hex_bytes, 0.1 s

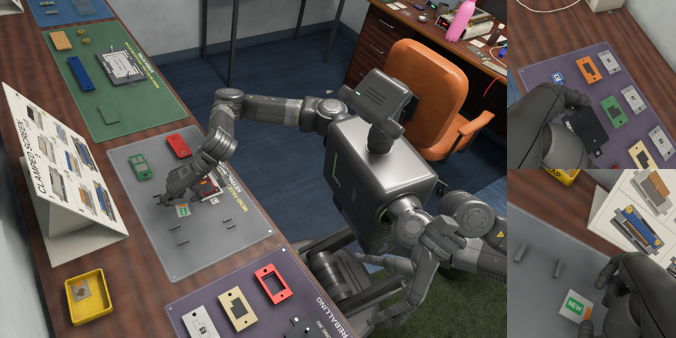R -104 857 643, 0 100 0, -94 0 -35, 26, tips 16 18 106, 16 75 108, 6 44 74, -10 40 66, -21 39 60. L 291 640 313, -77 63 13, -20 -42 88, 96, tips 15 12 123, 21 -106 124, 4 -106 125, -13 -107 122, -28 -104 102. Base. Camera 1746, 8 73 68, 99 -11 0

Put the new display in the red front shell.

8027FF828800800800B99800800800800800800800800800800800800800800800800800800800800800000800800800800800800800800800800800800800800800800800800
